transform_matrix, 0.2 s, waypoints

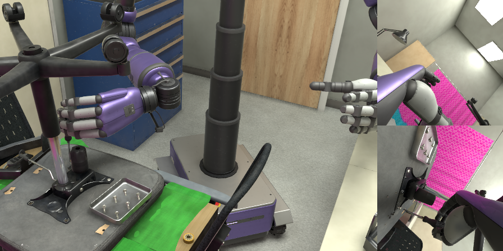R 445 -721 914, -46 -87 -18, 87 -48 10, 26, tips 27 55 217, 37 106 219, 7 109 219, -21 103 212, -48 107 191. L 755 12 1080, -18 -98 10, -96 15 -24, 168, tips 26 18 216, 37 -182 218, 7 -183 219, -22 -184 213, -49 -181 180. Camera 1647 -705 1605, -81 26 -52, 29 96 2
right matrix: 0.177 0.872 -0.456 0.445 0.112 -0.478 -0.871 -0.721 -0.978 0.103 -0.183 0.914; gripper: 0.026; thumb: 0.027 0.055 0.217; index: 0.037 0.106 0.219; middle: 0.007 0.109 0.219; ring: -0.021 0.103 0.212; little: -0.048 0.107 0.191
left matrix: -0.217 -0.959 -0.180 0.755 0.138 0.152 -0.979 0.012 0.966 -0.237 0.100 1.080; gripper: 0.168; thumb: 0.026 0.018 0.216; index: 0.037 -0.182 0.218; middle: 0.007 -0.183 0.219; ring: -0.022 -0.184 0.213; little: -0.049 -0.181 0.180

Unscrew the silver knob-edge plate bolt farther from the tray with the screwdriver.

right matrix: 0.181 0.876 -0.447 0.444 0.120 -0.470 -0.874 -0.721 -0.976 0.104 -0.190 0.912; gripper: 0.012; thumb: 0.027 0.081 0.209; index: 0.036 0.087 0.213; middle: 0.007 0.103 0.216; ring: -0.021 0.100 0.211
left matrix: -0.219 -0.959 -0.182 0.754 0.140 0.154 -0.978 0.012 0.966 -0.240 0.101 1.080
